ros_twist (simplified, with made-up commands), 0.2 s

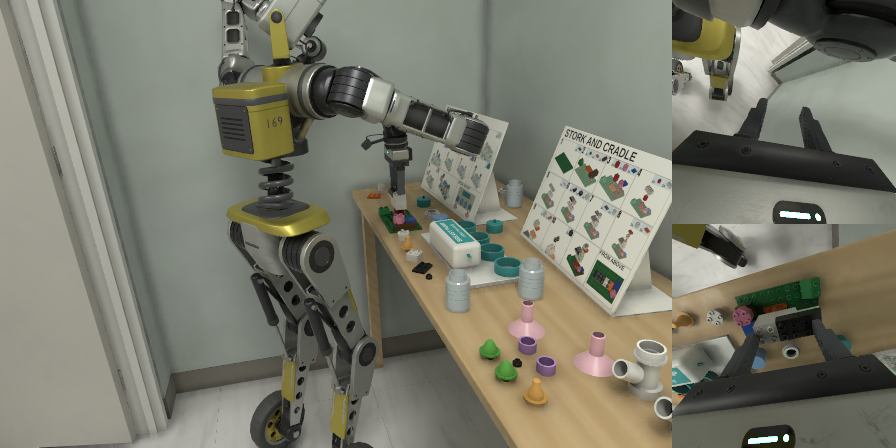R 346 -89 111, 0 0 -100, 60 80 0, 76. L 156 204 352, -49 38 -78, 9 92 39, 46. Base. Camera -743 -1012 552, 62 69 -36, 72 -69 -9

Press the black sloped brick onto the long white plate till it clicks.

right_twist: {linear: {x: -0.002, y: -0.001, z: 0.006}, angular: {x: 0.00, y: 0.00, z: 0.00}}
right_gripper: {position: 0.076}
left_twist: {linear: {x: 0.000, y: 0.000, z: 0.000}, angular: {x: 0.00, y: 0.00, z: 0.00}}
left_gripper: {position: 0.046}
cmd_vel: {linear: {x: 0.000, y: 0.000}, angular: {z: 0.00}}
